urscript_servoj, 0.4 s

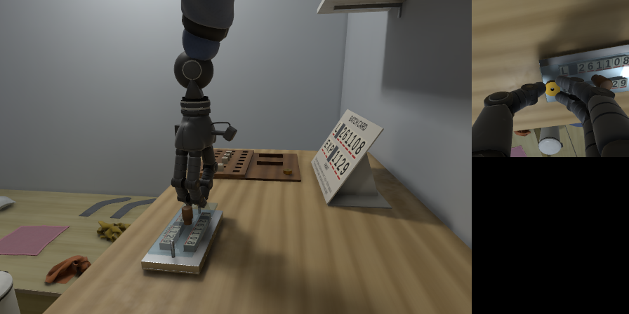R joints 85 107 -120 124 -60 -17 -66, 288 -651 864, 0 1 -100, -98 19 0, 15, tips 0 -19 176, 15 18 178, -15 20 178. Torso joints 839. Base. Camera -298 -848 1122, 94 19 -27, 19 -98 -1
servoj([1.4847, 1.8606, -2.0884, 2.1719, -1.0389, -0.3054, -1.1548])
rq_move(229)
set_thumb([0.000, -0.019, 0.176])
set_index([0.015, 0.018, 0.178])
set_middle([-0.015, 0.020, 0.178])
set_torso([0.839])
set_base([0.000, 0.000, 0.0000])

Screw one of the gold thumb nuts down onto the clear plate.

servoj([1.5527, 1.8742, -2.1399, 2.1681, -1.0592, -0.3177, -0.3780])
rq_move(254)
set_thumb([0.000, -0.012, 0.173])
set_index([0.015, 0.012, 0.176])
set_middle([-0.015, 0.012, 0.175])
set_torso([0.842])
set_base([0.000, 0.000, -0.0003])
